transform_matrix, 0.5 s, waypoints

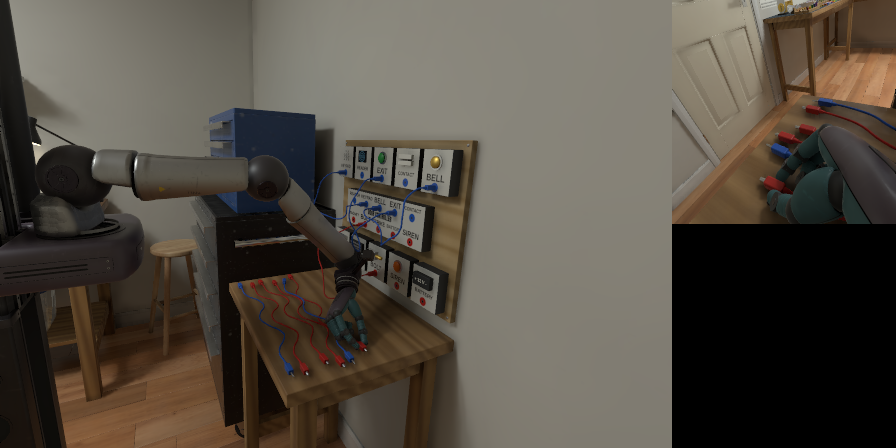R 587 -198 13, 18 -70 -70, -97 -25 0, 3, tips 16 34 125, 16 60 126, 6 44 74, -10 40 66, -21 39 60. Base. Camera 200 -785 456, 46 86 -23, 89 -46 4
matrix: 0.176 -0.967 0.183 0.587 -0.673 -0.254 -0.695 -0.198 0.719 0.000 -0.695 0.013; gripper: 0.003; thumb: 0.016 0.034 0.125; index: 0.016 0.060 0.126; middle: 0.006 0.044 0.074; ring: -0.010 0.040 0.066; little: -0.021 0.039 0.060
base: 0.000 0.000 0.000

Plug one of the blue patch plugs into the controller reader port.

matrix: 0.173 -0.968 0.180 0.584 -0.670 -0.250 -0.699 -0.199 0.722 0.000 -0.692 0.017; gripper: 0.000; thumb: 0.016 0.050 0.120; index: 0.018 0.044 0.120; middle: 0.006 0.044 0.071; ring: -0.010 0.040 0.063; little: -0.021 0.039 0.057
